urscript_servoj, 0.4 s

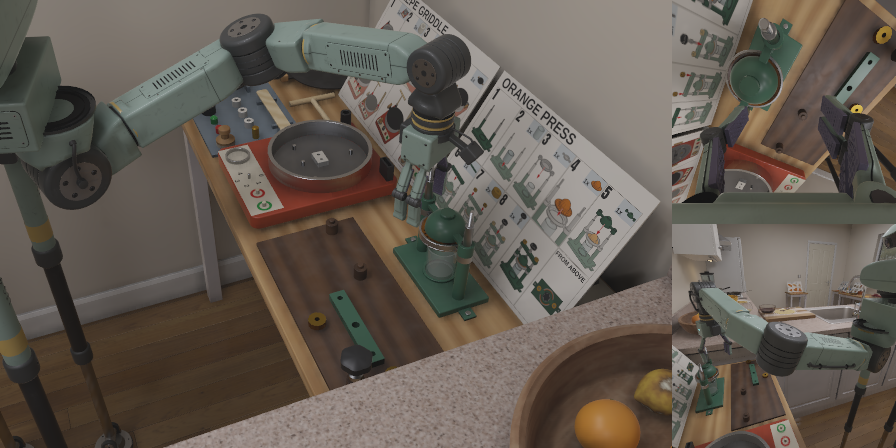R joints -32 106 80 78 76 103 -3, 791 -89 196, 0 0 -100, -72 -70 0, 83. Torso joints 607. Base. Camera 529 -994 947, 10 75 -65, 99 -12 1
servoj([-0.5552, 1.8540, 1.3935, 1.3572, 1.3261, 1.7970, -0.0585])
rq_move(79)
set_torso([0.607])
set_base([0.000, 0.000, 0.0000])

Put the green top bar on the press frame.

servoj([-0.5918, 1.7898, 1.3632, 1.6661, 1.3268, 1.7575, -0.0957])
rq_move(158)
